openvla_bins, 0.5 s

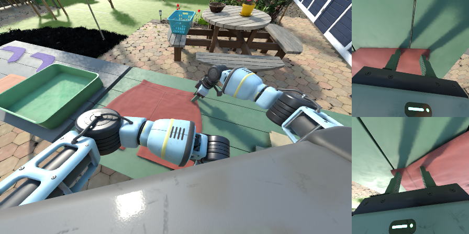R 115 -123 724, -39 41 82, -33 78 -54, 50. L 86 205 496, -12 53 84, -45 73 -52, 50. Base. Head -12 55. Camera 1338, 0 -57 -82

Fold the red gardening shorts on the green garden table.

128 129 127 129 127 129 99 129 127 129 127 128 128 98 128 128 128 128 128
